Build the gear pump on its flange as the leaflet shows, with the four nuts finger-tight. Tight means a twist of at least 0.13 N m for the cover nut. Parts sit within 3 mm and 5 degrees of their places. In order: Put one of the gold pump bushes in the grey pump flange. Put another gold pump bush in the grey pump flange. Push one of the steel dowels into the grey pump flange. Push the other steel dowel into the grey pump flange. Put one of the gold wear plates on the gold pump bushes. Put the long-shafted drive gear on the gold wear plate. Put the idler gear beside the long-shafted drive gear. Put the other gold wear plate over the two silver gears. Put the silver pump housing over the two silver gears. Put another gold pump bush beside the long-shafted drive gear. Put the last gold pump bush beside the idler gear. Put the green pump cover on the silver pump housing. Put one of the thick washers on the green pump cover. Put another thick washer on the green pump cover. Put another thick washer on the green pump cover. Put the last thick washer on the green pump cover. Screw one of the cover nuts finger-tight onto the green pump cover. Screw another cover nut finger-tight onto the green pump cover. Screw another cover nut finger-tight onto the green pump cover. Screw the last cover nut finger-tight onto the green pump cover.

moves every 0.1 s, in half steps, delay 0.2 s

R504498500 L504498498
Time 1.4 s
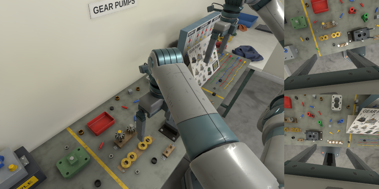C544 R594600425500600500574500567128e657545481 L517621335500600500574500567128e544563255

hold
L504500498
L502502499502498499500
L501506497502496499500
L498510496504494498500
L497514495505492497500
L497520495506490495500
L496524497506490495500
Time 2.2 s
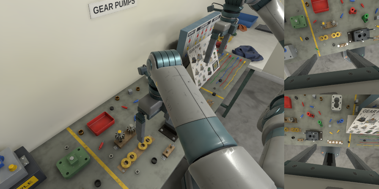C544 R594600425500600500574500567128e657545481 L516623334501600502572497569128e544566253

L496528497506488493500
L496532502507488492500
L495536504507488492500e489550494
L497540508509488491500e485564496
L498544514509488491500e482568500
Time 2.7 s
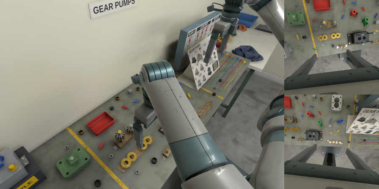C544 R594600425500600500574500567128e657545481 L515628334506600507566491575128e543574251

L499546521509488491500e480568505
L500548529508490489500e474572515
L502550537508490489500e471576518
L503550543506492489500
L504548551506494490500
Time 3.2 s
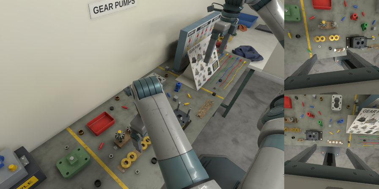C544 R594600425500600500574500567128e657545481 L514640339513598515557480579128e539589252

L507546557505496491500
Re498502501 L508544565505496491500e463560548
L511540570503498492500e459554555
L510534577501500493500e457546564
L513530580e456534571
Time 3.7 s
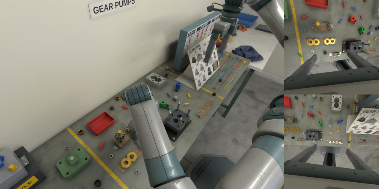C544 R594600425500600500574500567128e657545481 L514650351520596519553473581128e532602261

L514526582498502496500e458530575
L513520580497502499500e460516574
L513516580496504502500e462510578
L512510578495504504500e463504581
L513504575494504505500e465494585
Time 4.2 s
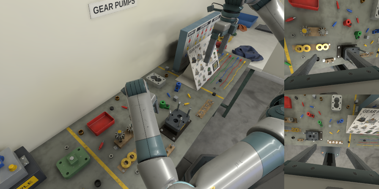C544 R594600425500600500574500567128e657546481 L517656367523596518553472580128e523607276

L511502570492504506500e469486579
L509498566493504508500e472480577
L507494561492504511500e476472571
L507490557493504512500e479468572
L503488549493504514500e482462566
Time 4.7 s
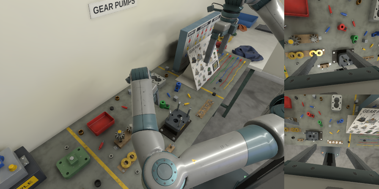C544 R594600425500600500574500567128e657545481 L518658383520597512556479580128e516604293

L501486544493502514500e485464562
Re498498501 L499484540493502514500e490462558
L498484534493500512500e492464553
L498486529493500512500e494462549
L497484526494500511500e496464544
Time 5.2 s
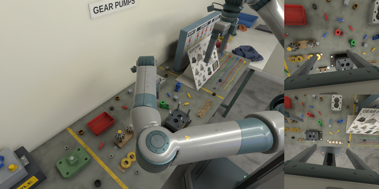C544 R594600425500600500574500567128e657545481 L518655394510599505560490580128e513596306

L496486520494500511500e497472537
L497486517496500511500e498476529
L497488512497500508500e499478527
L498490510498500505500
hold
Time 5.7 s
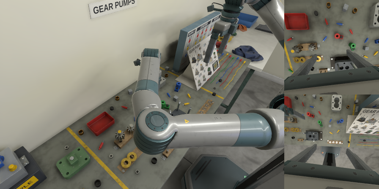C544 R594600425500600500574500567128e657545481 L517653398502600501560498580128e513589313

L501496502499500503500
hold
hold
hold
hold
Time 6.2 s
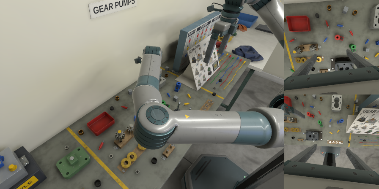C544 R594600425500600500574500567128e657545481 L516652399500600500560500580128e513588314

L504496500
L506496499
hold
L506496499
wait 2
R501502502 L499498503501500502460
R497512512 L485502516503500505460
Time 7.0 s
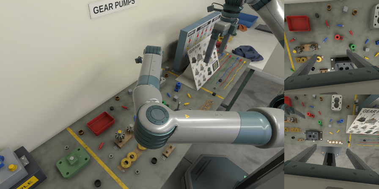C544 R594600425500600500574500567128e657545481 L517652399500600500560500580128e513588314

R489528527 L465508534507500510460
R476550549 L440516559512500516460
R467570566 L416524579517500523468e497510537
R462584578 L401530591520500528500
R461588580 L397534595523500529500
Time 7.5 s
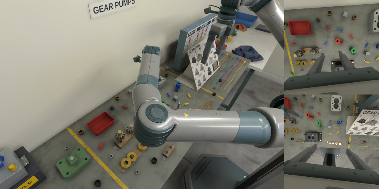C544 R591606430500600500574500567128e657551484 L509654406494600505560500580044e512590319

R461588582 L398538594519500526500
R459588581 L399542592517502521500
R460588583 L402548588e504530580
R460590583 L408556586e509534593
R460590583 L416568579e514538604
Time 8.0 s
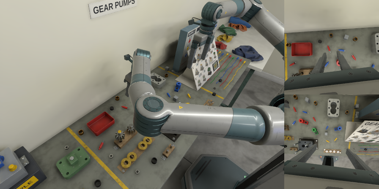C544 R581627450501600499574500567128e655566491 L485664428477596518561500579045e512595331

R460588583 L427578570
R459586581e485556505 L450576548
R462582578 L473568526
R468568564 L489542510
R476552549
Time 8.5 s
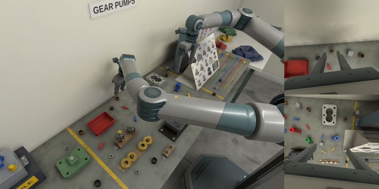C544 R571647468501600499574500567128e653579493 L471680441476595519561500579045e515604348

R487530528
hold
hold
hold
hold
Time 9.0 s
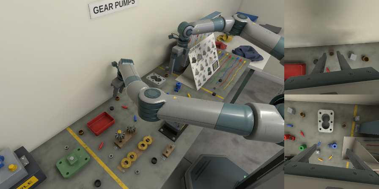C544 R568654474500600500574500567128e651584493 L470682441475595519561500579045e515605349

hold
hold
R506494499
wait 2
R504498498
hold
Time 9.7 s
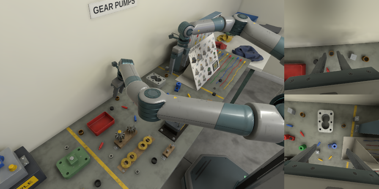C544 R568654474500600500574500567128e652583493 L470682441475595519561500579045e515605349

hold
L502506499
L500516500
L498528501
L496534502
L498534501
L502528499501498502500
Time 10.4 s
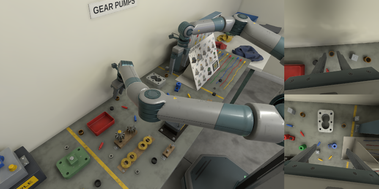C544 R568654474500600500574500567128e652583493 L469687442475595519561500579045e516608350

L504516498
hold
L502500499500500500500
hold
hold
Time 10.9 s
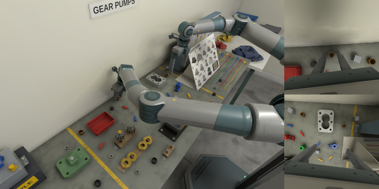C544 R568654474500600500574500567128e652583493 L469691442475595519560500580045e516610350

hold
L504496498500500500460
L504496498500500500460
L504496498500500500460
L503496501500500500490
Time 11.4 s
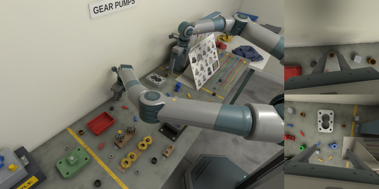C544 R568654474500600500574500567128e652583493 L469691442475595519560500580026e516610350

L503496501500500500490
L504496500500500500490
hold
hold
hold
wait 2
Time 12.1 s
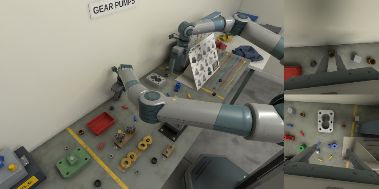C544 R568654474500600500574500567128e652583493 L469691442475595519560500580026e516610350

L502476499
L504452498e499474503
L505422497
L508404494
L516388483
L526378475
L533370467e493438461
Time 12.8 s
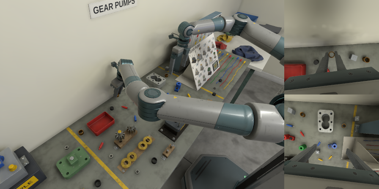C544 R568654474500600500574500567128e652583493 L469678441475595519560500580026e515602347

L536368463e496432462
L536370463
L535376466
L531394472
L523418478
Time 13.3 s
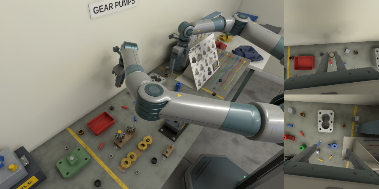C544 R568654474500600500574500567128e652584493 L476651434475595519560500580026e514588337

L516450486
hold
hold
hold
B500501500
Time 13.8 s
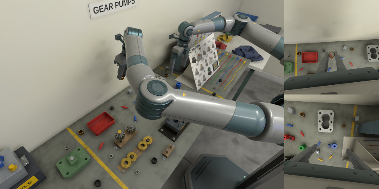C544 R568654474500600500574500567128e652584493 L479638430475595519560500580026e514583335

B499507502
B498518504
B497531507
B496542510
B494551513
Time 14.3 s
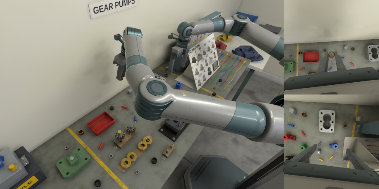C544 R563654469500600499573501568128e645584487 L474637424475595518559501581026e509583327

B494557514
B494560514
B493560514
B493557514
B494552513
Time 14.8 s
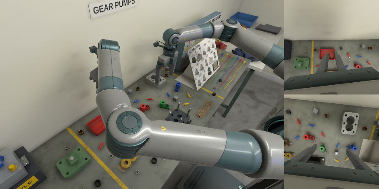C544 R538654441500600500570500571128e617583462 L451638392474595518555499583026e490583295

B496543511
L506496504499500503500 B497533508
B498521505
hold
L506494504
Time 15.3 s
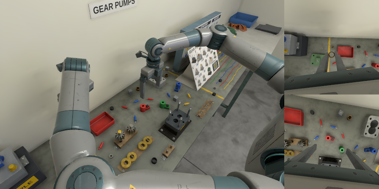C544 R518654416501600500567499574128e600584444 L434638364473595517552499585026e478583272

hold
hold
hold
hold
hold
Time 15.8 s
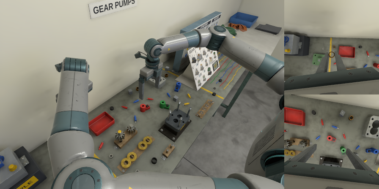C544 R518654417500600500567500574128e599584443 L434638364473595516552500586026e478583272

hold
hold
hold
hold
hold
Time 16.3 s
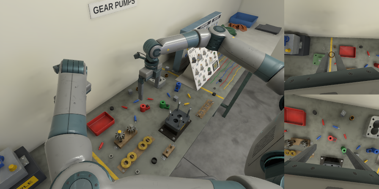C544 R518654416500600500567500574128e599584443 L434638364473595516552500585026e478583272

R516498515500502500500 L526498503500504500500
R531498534 L555498509500508500500
R554498559500504500500 L592500516500514500500
R571498579500506500500 L618500522500518500500
R580498590500508500500 L635502525500522500500e500500500
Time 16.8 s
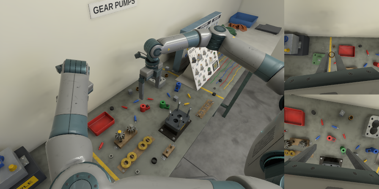C544 R522654421500600500568500574128e604584447 L441638365473595517555500583026e478584271

R585498597500510500500 L642504524499524498500e501496511
R585498597500510500500 L644504525499524498500e501496515
R586500599500508500500 L644506525499524498500e501494526
R586500599500508500500 L644506525499524498500
R586500599500508500500 L644506525499524498500
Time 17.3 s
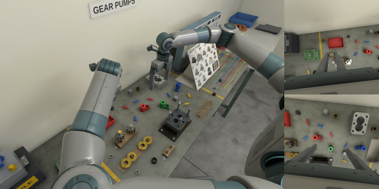C544 R539654441500600500572500569128e623584458 L470639370476595522569501573026e478583271

R585498597500508500500 L647506526499524498500
R585498597500508500500e579504522 L646506524499524498500
R585498595500508500500e579500518 L644508525499524498500
R580498590502508499500 L644510523499524498500
R568498574502508499500 L644510523502524499500e515488579
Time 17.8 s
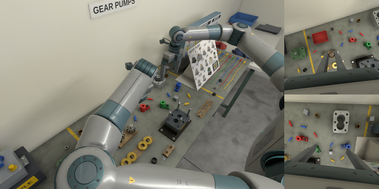C544 R558654463500600499576501565128e643586464 L501641376480595525580501559026e479581282

R551498558 L644512523502524499500
R531498532 L641512522499524498500
L641516522499524498500
L641520522499524498500
L636528520502524499500
